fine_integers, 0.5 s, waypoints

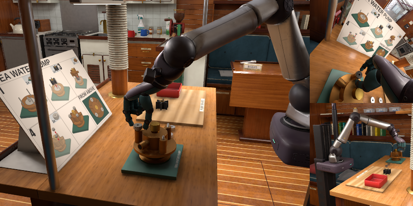R 567 336 115, -1 1 -100, 98 -21 -1, 18, tips 15 24 124, 15 71 126, 6 43 74, -10 40 66, -21 39 60. Base. Camera 341 964 432, 25 -90 -36, -96 -27 1
56656,33584,11487,-24312,-19687,112,1760,1477,2435,12447,1486,7051,12575,624,4340,7400,-1005,4025,6616,-2107,3915,5954,0,0,0

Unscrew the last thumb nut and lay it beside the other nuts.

56620,33737,11141,-31139,-4554,16,739,1492,3213,12451,1586,6151,12574,600,4375,7390,-1008,4024,6621,-2149,3914,5892,-5,4,3
